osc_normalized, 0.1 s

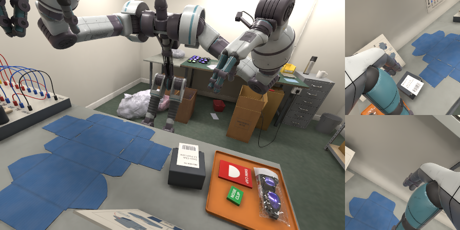R 802 12 450, 0 0 -100, 100 0 0, 119, tips 21 -14 152, 30 130 154, 6 130 155. L 549 437 327, -7 -14 -99, -94 35 2, 119, tips 21 14 152, 30 -130 154, 6 -130 154. Base. Camera 1109 436 491, -82 -25 -51, -34 94 9

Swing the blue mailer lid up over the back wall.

[0.000, 0.000, 0.000, 0.000, 0.000, 0.000, -1.00, 0.000, 0.000, 0.000, 0.000, 0.000, 0.000, 0.000, 0.000, 0.000, 0.068, -0.063, -0.030, -0.021, 0.003, -0.062, -1.00, 0.000, 0.000, 0.000, 0.000, 0.000, 0.000, 0.000, 0.000, 0.000, 0.000, 0.000, 0.000]
